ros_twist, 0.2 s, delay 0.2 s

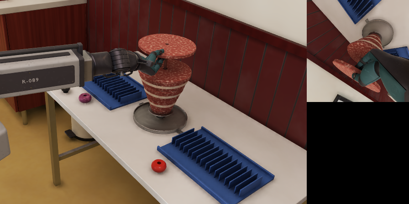R 692 -295 341, 94 -10 32, 31 -4 -95, 9, tips 15 35 123, 21 58 122, 5 59 123, -12 58 119, -27 55 107. Base. Camera -418 -869 886, 76 40 -52, 51 -86 7

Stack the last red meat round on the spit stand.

twist: {linear: {x: 0.001, y: 0.000, z: -0.050}, angular: {x: 0.00, y: 0.00, z: 0.00}}
gripper: {position: 0.000}
thumb: {thumb_x: 0.000, thumb_y: 0.000, thumb_z: 0.000}
index: {index_x: 0.000, index_y: 0.000, index_z: 0.000}
middle: {middle_x: 0.000, middle_y: 0.000, middle_z: 0.000}
ring: {ring_x: 0.000, ring_y: 0.000, ring_z: 0.000}
little: {little_x: 0.000, little_y: 0.000, little_z: 0.000}
cmd_vel: {linear: {x: 0.000, y: 0.000}, angular: {z: 0.00}}
